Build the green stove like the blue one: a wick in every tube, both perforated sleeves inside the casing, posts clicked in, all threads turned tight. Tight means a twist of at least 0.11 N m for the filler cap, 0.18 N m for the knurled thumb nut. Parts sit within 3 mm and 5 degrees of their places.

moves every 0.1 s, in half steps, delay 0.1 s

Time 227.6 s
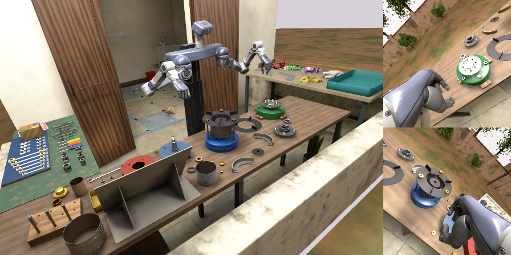C527 R474618580500600500565500424013t518528606i517566607m507544574r490540566l479539560e404613635 L641618700500600500449500586010t515471625i515436625m507457574r490460566l479461560e609622771

B512441497
B512438496
B513435496
B513432496
B514430497
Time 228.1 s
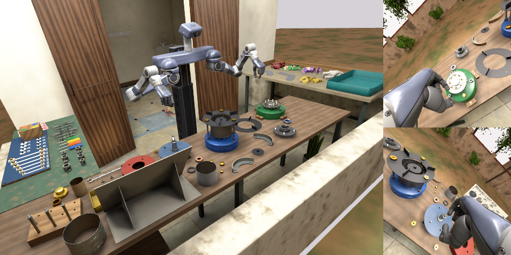C527 R449618555500600500564500423013t518528606i517566607m507544574r490540566l479539560e379613610 L617618673500600500450500587010t515471625i515436625m507457574r490460566l479461560e586622744

B514429497
B514429496
B514429496
B514430496
B513431496
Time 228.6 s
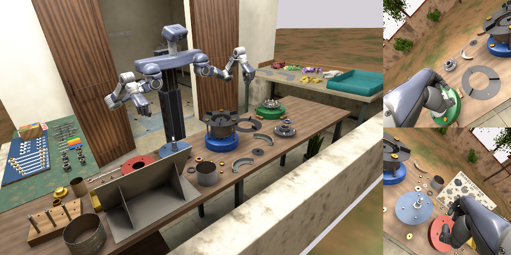C527 R419619527500600500563500422013t518528606i517566607m507544574r490540566l479539560e351613583 L589618642500600500451500587010t515471625i515436625m507457574r490460566l479461560e559622714

B513433496
B513435496
B512438497
B511442497
B511446497
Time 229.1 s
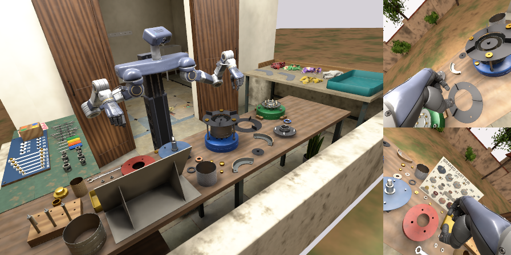C527 R392619501500600500562500421013t518528606i517566607m507544574r490540566l479539560e325613560 L563618615500600500453500588010t515471625i515436625m507457574r490460566l479461560e535622687

B510451497
B509456498
B508461498
B507466498
B505473498
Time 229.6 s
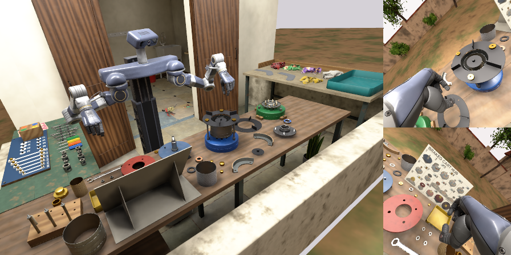C527 R372619484500600500561500421013t518528606i517566607m507544574r490540566l479539560e307613544 L545618596500600500453500588010t515471625i515436625m507457574r490460566l479461560e519622669

B504479499
B503486499
B502492500
hold
hold
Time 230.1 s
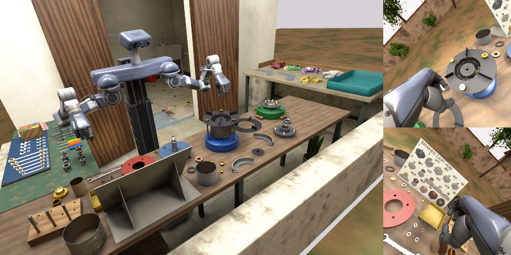C527 R366619478500600500561500421013t518528606i517566607m507544574r490540566l479539560e302613539 L539618589500600500454500589010t515471625i515436625m507457574r490460566l479461560e514622664

hold
hold
hold
hold
Rt500498503i499503505
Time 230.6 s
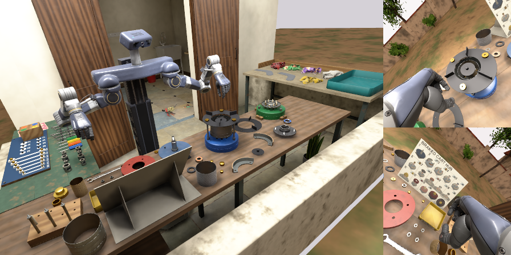C527 R366619478500600500561500421013t518528606i517566607m507544574r490540566l479539560e302613539 L539618589500600500454500589010t515471625i515436625m507457574r490460566l479461560e514622664

Rt500489513i497514515
Rt502474517i498529516
Rt500466512i499531509
Rt498474504i501519502
Rt497487499i501509498
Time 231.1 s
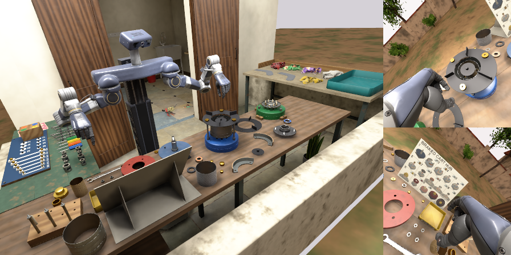C527 R366619478500600500561500421061t518496625i515601625m507544574r490540566l479539560e302613539 L539618589500600500454500589010t515471625i515436625m507457574r490460566l479461560e514622664

Rt498495499
hold
Ri500501500
Rt500502501i500498501
R490508489500508500500t500510502i500483502
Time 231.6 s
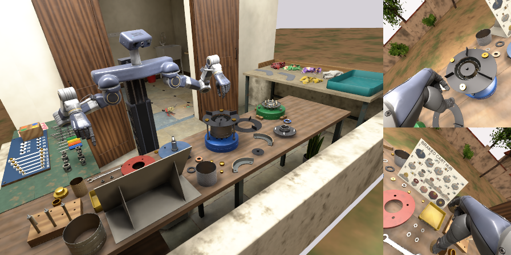C527 R366619478500600500561500421072t516488623i515606624m507544574r490540566l479539560e302613539 L539618589500600500454500589010t515471625i515436625m507457574r490460566l479461560e514622664

R479520470500518500500t500513501
R466530448500530500500t500513500i500487500e513526489
R458538431500538500500t499510500i499489500e519534482
R454540424500542500500t499512500i499488500
R451534419498544499500t500513500i500488500
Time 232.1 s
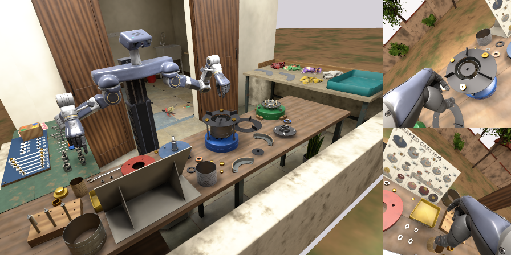C527 R359626465500600501540500408043t515506625i515583626m507544574r490540566l479539560e305618536 L539618589500600500454500589010t515471625i515436625m507457574r490460566l479461560e514622664

R447522418498546501500t500511500i500488500
R448512416498546501500t500509500i500487500e511482466
R448510414498546501500t500509500i500494500e513476460
R447512413498546501500t500510500i500495500e518478457
R448522416500546500500t500501499i500496499
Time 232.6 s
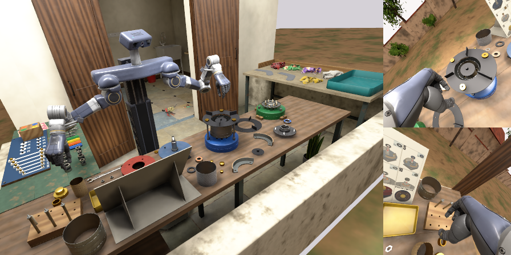C527 R345632442500600500499500400018t515522625i515567626m507544574r490540566l479539560e309615527 L539618589500600500454500589010t515471625i515436625m507457574r490460566l479461560e514622664

R453536421500548500500t500504499i501492498m500500498r500500498l500500498
R457552428498548501500t500501500i500498500m499500500r499500500l500499500
R461564436498546501500t500506499i500497499m500500499r500500499l500500499
R465572443498546501500t501507499i501496499m500500497r500500497l500500498e537508462
R467574446498544501500t500501500i500501500m500500501r500500501l500500501e541506461
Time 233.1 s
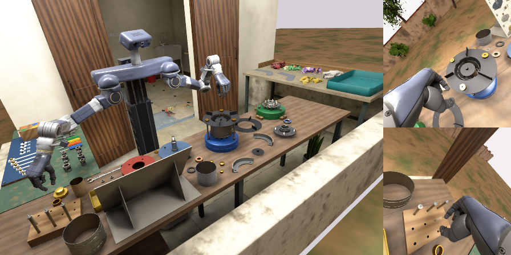C527 R333645422501600501457501410008t515529624i516560624m506544573r490540565l479539558e318615516 L539618589500600500454500589010t515471625i515436625m507457574r490460566l479461560e514622664

R471566453498538501500t500502500i500499500m500500501r500501500l501500500e543506464
R478552465498530501500t500498501i499505501m500500502r500500502l500500502e537502469
R487532480498520501500t500499501i499504501m500500501l500500501e527502478
R494512492
R499500498500502500500
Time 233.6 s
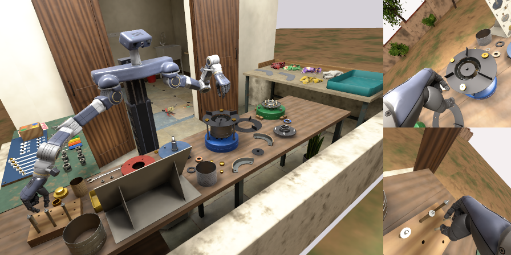C527 R328659412500600500434500425009t515529624i515563625m506544574r490540566l479539559e326616509 L539618589500600500454500589010t515471625i515436625m507457574r490460566l479461560e514622664

hold
R499498502
hold
hold
R495504511
R489512524
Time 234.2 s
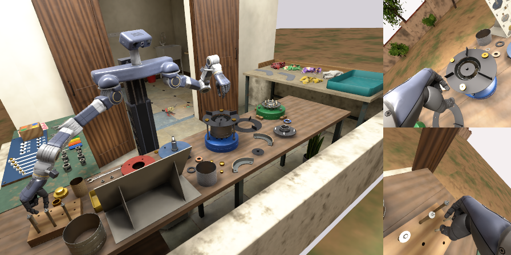C527 R328659412500600500434500425010t515529625i515564625m506544574r490540566l479539560e326617509 L539618589500600500454500589010t515471625i515436625m507457574r490460566l479461560e514622664

R489520526
R493526517
R498532508
R499532504
R499522502
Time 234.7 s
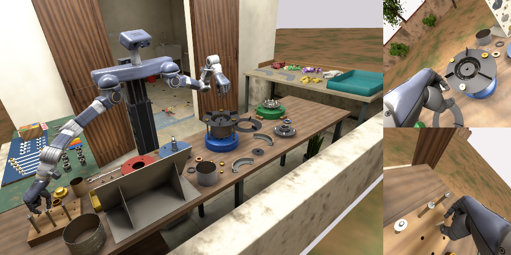C527 R326666416500600500434500425010t515529625i515564625m506544574r490540566l479539560e324622513 L539618589500600500454500589010t515471625i515436625m507457574r490460566l479461560e514622664

R499510502
hold
hold
hold
Rt500506500i501495500
hold
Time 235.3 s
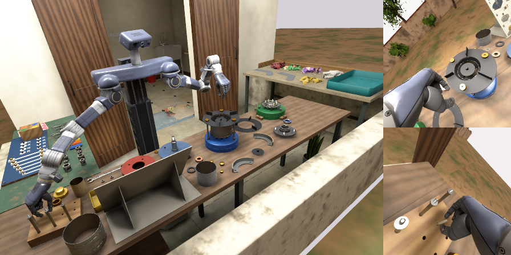C527 R326669416500600500434500425009t515530625i515563625m506544574r490540566l479539560e324622513 L539618589500600500454500589010t515471625i515436625m507457574r490460566l479461560e514622664

Rt500506500i501495500
Rt500505500i500495500
Rt500505500i500495500
Rt499505500i500495500
Rt500503499i501497499
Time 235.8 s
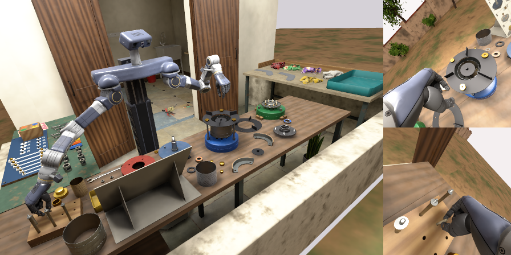C527 R326669416500600500434500425000t515537625i516556626m506544574r490540566l479539560e324622513 L539618589500600500454500589010t515471625i515436625m507457574r490460566l479461560e514622664

Rt501506497i501494497m500500498r500501498l500501498
Rm500500497r500500497l501500497
Rt501508498i501492498m500500497r500500497l501500497
Rm500500497r500500497l501500498
Rm500500497r500500497l500500498
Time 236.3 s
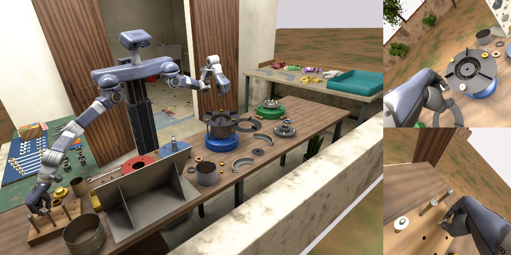C527 R326669416500600500434500425000t515538624i516556626m506544571r490540563l479539556e324622513 L539618589500600500454500589010t515471625i515436625m507457574r490460566l479461560e514622664

hold
R499492502m500500497r500501498l500501498
R499472502
R499450502e491474495
R499438502
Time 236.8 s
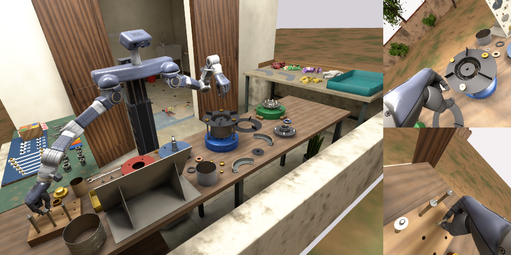C527 R326665416500600500434500425000t515538625i516555626m506544567r490541560l479540554e323620513 L539618589500600500454500589010t515471625i515436625m507457574r490460566l479461560e514622664

R499438502
R501446502
R501456502
R499474502
R499490502
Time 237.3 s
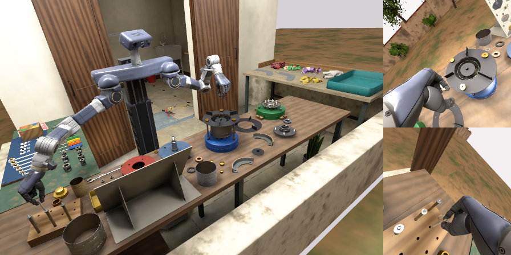C527 R326651416500600500434500425000t515538625i516555626m506544567r490541560l479540554e322614511 L539618589500600500454500589010t515471625i515436625m507457574r490460566l479461560e514622664

hold
hold
B500501500
B499504500
R499498502 B498511500
B496519500
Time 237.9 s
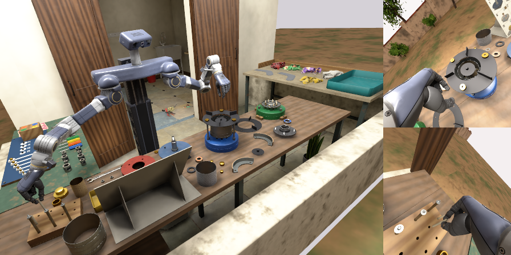C527 R326651417500600500434500425000t515538625i516555626m506544567r490541560l479540554e324614513 L540618590500600500454500589010t515471625i515436625m507457574r490460566l479461560e515622666

B495526501
B494533501
B492539501
B491545500
B490550501
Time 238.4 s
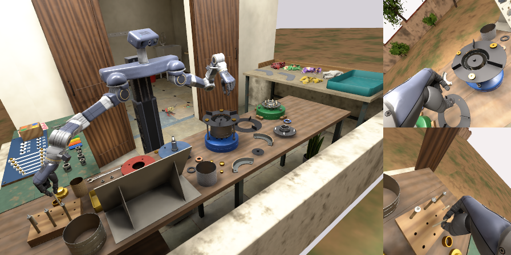C527 R339651429500600500434500425000t515538625i516555626m506544567r490541560l479540554e338614526 L552618602500600500453500588010t515471625i515436625m507457574r490460566l479461560e529622679

B489555501
B488560501
B488564501
B487566501
B487568501
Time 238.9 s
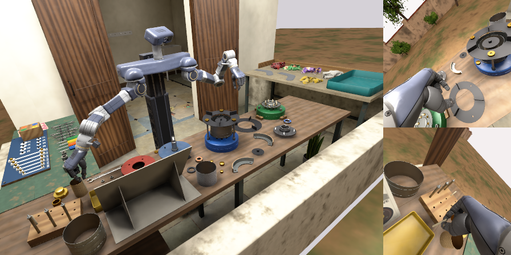C527 R364651451500600500434500424000t515538625i516555626m506544567r490541560l479540554e362614549 L576618626500600500453500588010t515471625i515436625m507457574r490460566l479461560e553622703

B486569501
B486570501
B486570501
B487569501
B487567501
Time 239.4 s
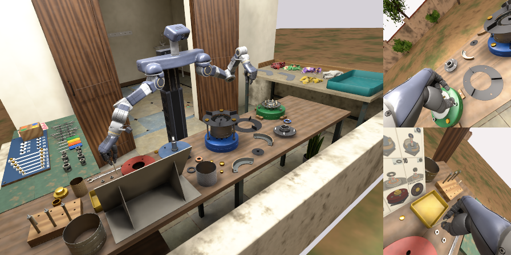C527 R392651478500600500435500424000t515538625i516555626m506544567r490541560l479540554e390614576 L604618654500600500453500588010t515471625i515436625m507457574r490460566l479461560e580622731

B487565501
B488562501
B489557501
B490552501
B490547501
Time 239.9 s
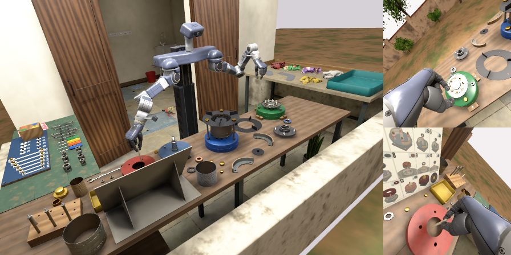C527 R418650502500600500435500424000t515538625i516555626m506544567r490541560l479540554e414614599 L629618678500600500452500588010t515471625i515436625m507457574r490460566l479461560e604622755

B492542501
B493536501
B494529501
B495522500
B497515500
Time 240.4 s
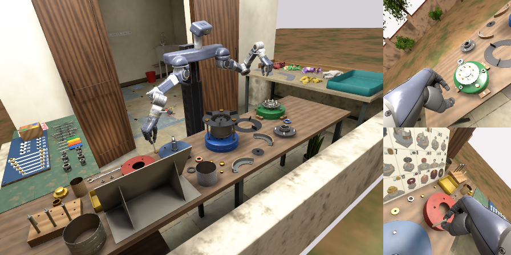C527 R433650517499600500435500424000t515538625i516555626m506544567r490541560l479540554e428614612 L643619693500600500452500588010t515471625i515436625m507457574r490460566l479461560e617622768

B499507500
hold
hold
hold
hold
